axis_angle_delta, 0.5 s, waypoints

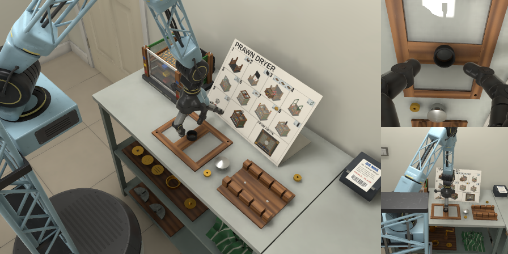R 507 -279 74, 0 0 -100, 100 -5 0, 66, tips 0 -49 176, 30 125 157, 0 40 178, -30 125 157. Camera -138 -921 1066, 47 48 -74, 71 -71 0

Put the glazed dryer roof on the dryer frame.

position: 0.0 -0.1 -1.3; rotation: -0.95 -0.29 -0.10 0.3; gripper: 5.8; thumb: 0.0 0.8 0.0; index: 0.0 0.0 0.0; middle: 0.0 -0.1 0.0; ring: 0.0 0.1 0.0
